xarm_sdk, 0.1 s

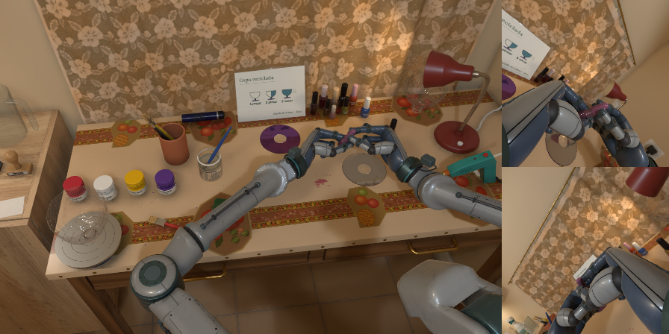R 617 -32 937, 25 97 5, 96 -26 9, 7, tips 16 36 121, 18 58 122, 6 57 121, -8 29 64, -17 31 57. L 621 -26 906, -3 -100 -5, -100 3 -3, 0, tips 16 -41 120, 23 -53 121, 6 -47 118, -8 -29 64, -17 -31 57. Camera -84 227 1654, 65 -1 -76, -4 -100 -2
right.set_servo_cartesian([617.0, -32.0, 937.1, 60.2, -84.0, -165.1])
right.set_gripper_position(63)
right.move_thumb(15.8, 35.6, 121.4)
right.move_index(18.2, 57.8, 121.6)
right.move_middle(6.0, 57.3, 121.4)
right.move_ring(-7.9, 28.9, 64.4)
right.move_little(-16.8, 31.2, 56.5)
left.set_servo_cartesian([621.2, -25.6, 906.0, -150.8, -86.9, -120.8])
left.set_gripper_position(0)
left.move_thumb(15.6, -41.5, 119.8)
left.move_index(22.7, -52.5, 120.5)
left.move_middle(6.0, -47.4, 117.7)
left.move_ring(-8.0, -28.9, 64.4)
left.move_little(-17.2, -30.8, 56.8)

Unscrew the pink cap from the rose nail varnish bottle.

right.set_servo_cartesian([616.6, -32.0, 938.0, 63.0, -83.6, -162.9])
right.set_gripper_position(0)
right.move_thumb(21.5, 76.9, 94.2)
right.move_index(20.0, 38.1, 113.9)
right.move_middle(4.6, 37.6, 110.2)
right.move_ring(-8.2, 29.0, 62.8)
right.move_little(-15.9, 31.3, 57.2)
left.set_servo_cartesian([623.8, -23.8, 905.0, -159.9, -86.9, -116.7])
left.move_thumb(21.6, -78.5, 94.8)
left.move_index(18.3, -30.8, 109.8)
left.move_middle(4.3, -37.8, 112.3)
left.move_ring(-8.7, -28.9, 63.3)
left.move_little(-16.0, -31.0, 57.8)
